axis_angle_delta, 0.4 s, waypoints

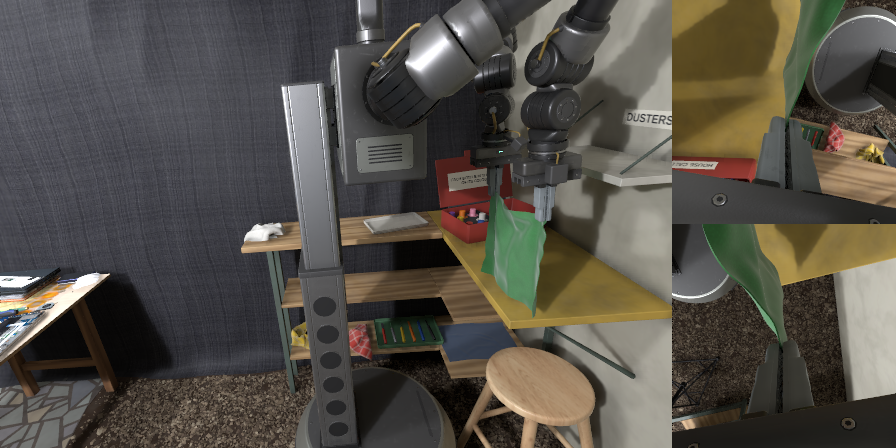R 360 -230 275, 7 0 -100, 100 -3 7, 2. L 354 -24 271, 5 0 -100, -100 4 -5, 2. Base. Camera -72 -891 548, 0 93 -36, 100 -4 -8

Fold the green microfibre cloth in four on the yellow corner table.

right position: -0.1 0.0 -1.6; rotation: 0.11 0.99 -0.01 3.1; gripper: 0.2
left position: 1.0 0.1 -1.3; rotation: -0.08 1.00 0.00 2.2; gripper: 0.0
base: 0.0 0.0 0.0
